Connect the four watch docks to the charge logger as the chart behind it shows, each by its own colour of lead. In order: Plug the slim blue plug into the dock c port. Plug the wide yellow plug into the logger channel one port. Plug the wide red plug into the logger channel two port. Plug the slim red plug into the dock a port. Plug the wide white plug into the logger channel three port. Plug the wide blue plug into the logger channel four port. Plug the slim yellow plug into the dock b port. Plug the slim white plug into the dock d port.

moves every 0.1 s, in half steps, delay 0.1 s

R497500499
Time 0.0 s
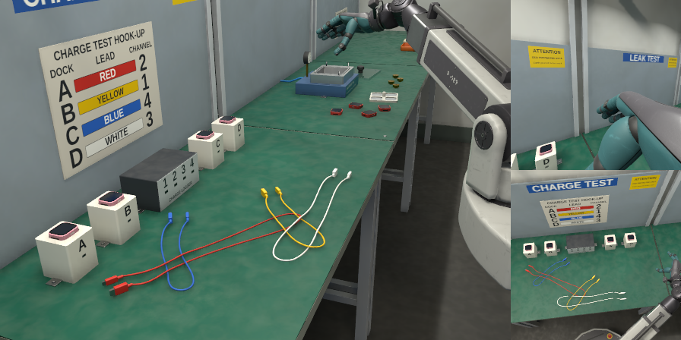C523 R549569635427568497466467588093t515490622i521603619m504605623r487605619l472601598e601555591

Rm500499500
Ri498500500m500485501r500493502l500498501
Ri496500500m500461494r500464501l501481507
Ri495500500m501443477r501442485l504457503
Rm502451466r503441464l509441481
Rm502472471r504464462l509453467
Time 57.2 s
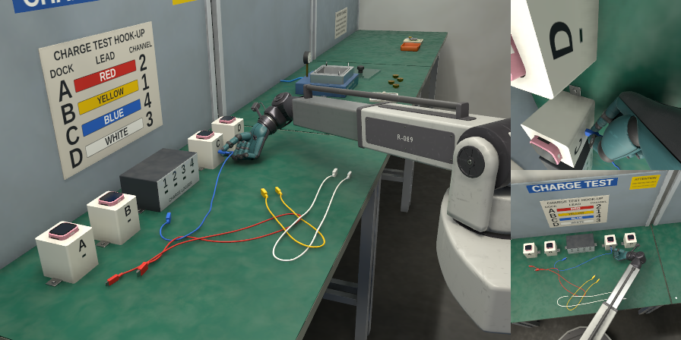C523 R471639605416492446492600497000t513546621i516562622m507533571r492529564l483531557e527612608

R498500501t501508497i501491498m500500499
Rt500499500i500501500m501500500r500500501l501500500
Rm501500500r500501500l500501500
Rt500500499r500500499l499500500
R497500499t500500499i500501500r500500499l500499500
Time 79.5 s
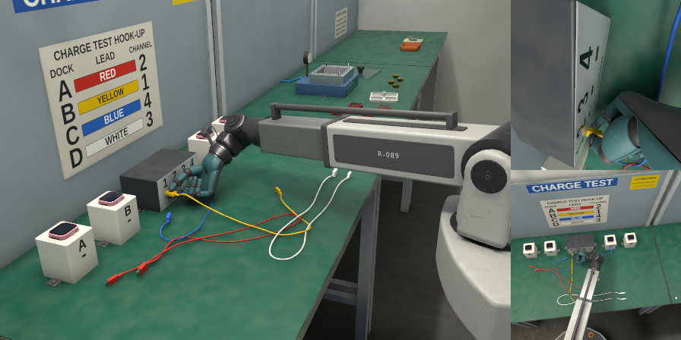C523 R441639540420500440499600502000t514545620i517566623m506533571r492529565l483531557e501608548

R498500501t500500499r500500499
Rt500498500i500502500
Rt500490500i499506500m500500504r500500503l500499504
Rt501484501i499506500m500501506r500501507l500500504
Rt501487502m500502509r500501505l500500509
Ri499501500m500502509r500501503l500500505
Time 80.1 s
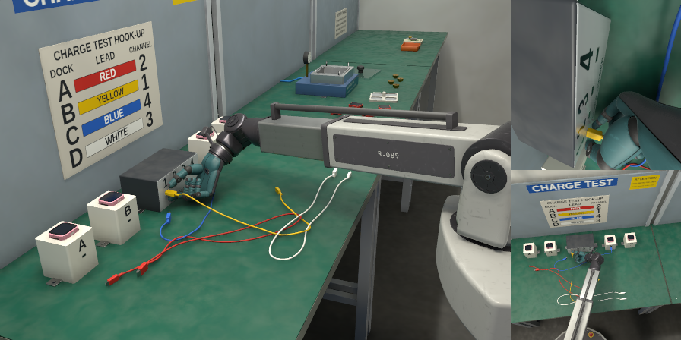C523 R441639540420500440499600502005t515532621i516572623m507534575r492529570l483531560e501608549

R503500501t500499501i499497500m500502510r499502507l499501509
R517496509i499494499
R533488518t500504499i500494499
R553470516t501510497i501490498m500500499r500500498l501501500
R561454506t502515495i502486497m500498496r500499496l502499496
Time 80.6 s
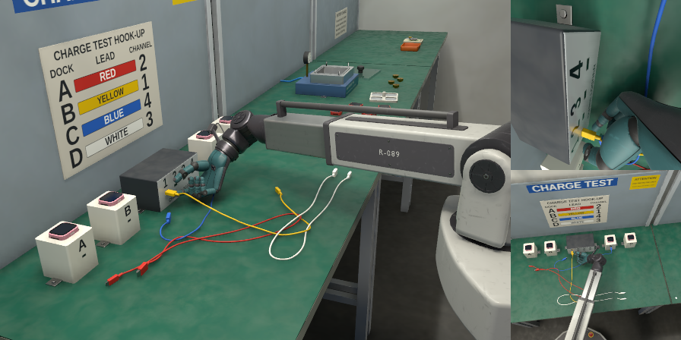C523 R447637542420500440499600502005t515531621i515566622m507536586r491531578l482532570e505607550

R548452487510494501500t502516494i502485496m500498496r500499496l502499496
R522460466518490503500t499491503i499510502m500501502r500500502l500501503
R501476458525486507500i498512503r500501503
R490490458529482506500t499489503
R485496458532480507500i500501500
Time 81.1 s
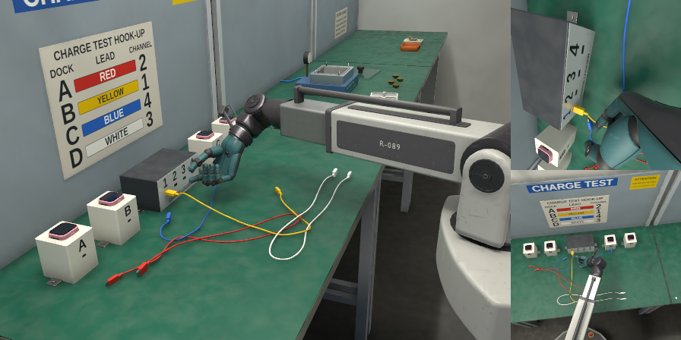C523 R455627535425507435495598517004t515532622i515566623m507536586r491531578l482532570e514597544

R486496460532480507500i500499500
R488498459530482508500
R488500459529482506500
R488500459529480506500
R486500460529480506500
